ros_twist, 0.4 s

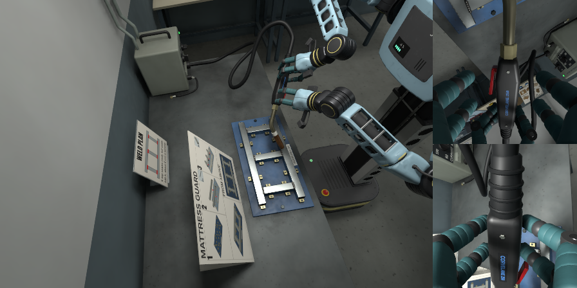R 472 -132 1077, 52 -46 -72, -81 -1 -59, 29, tips 18 -21 131, 19 24 131, -19 22 130, -19 -23 131. L 493 -12 1059, 26 -74 -62, 87 -11 49, 66, tips 19 41 131, 19 -41 131, -19 -41 131, -19 41 131. Base. Camera 784 523 1668, 0 -54 -84, -99 14 -9

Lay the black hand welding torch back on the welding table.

right_twist: {linear: {x: 0.000, y: -0.001, z: 0.000}, angular: {x: 0.00, y: 0.00, z: 0.00}}
right_gripper: {position: 0.014}
right_thumb: {thumb_x: 0.000, thumb_y: 0.000, thumb_z: 0.000}
right_index: {index_x: 0.000, index_y: 0.000, index_z: 0.000}
right_middle: {middle_x: 0.000, middle_y: 0.000, middle_z: 0.000}
right_ring: {ring_x: 0.000, ring_y: 0.000, ring_z: 0.000}
left_twist: {linear: {x: 0.019, y: -0.094, z: -0.053}, angular: {x: 0.00, y: 0.00, z: -0.01}}
left_gripper: {position: 0.065}
left_thumb: {thumb_x: 0.000, thumb_y: 0.000, thumb_z: 0.000}
left_index: {index_x: 0.000, index_y: 0.000, index_z: 0.000}
left_middle: {middle_x: 0.000, middle_y: 0.000, middle_z: 0.000}
left_ring: {ring_x: 0.000, ring_y: 0.000, ring_z: 0.000}
cmd_vel: {linear: {x: 0.000, y: 0.000}, angular: {z: 0.000}}
